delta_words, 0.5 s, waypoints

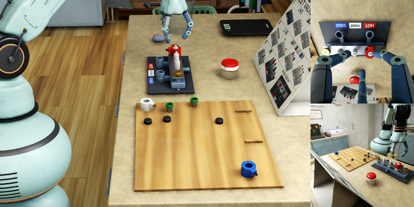R 53 691 1677, 0 100 1, 48 -1 88, 62, tips 0 -39 147, 34 19 147, -33 20 147. Base. Camera 1697, -1 50 87, 100 2 0

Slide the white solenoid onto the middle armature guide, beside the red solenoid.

R left 64 down 12 near 182 ccw 16 open 1t500500500i500500500m500500500 B500500500
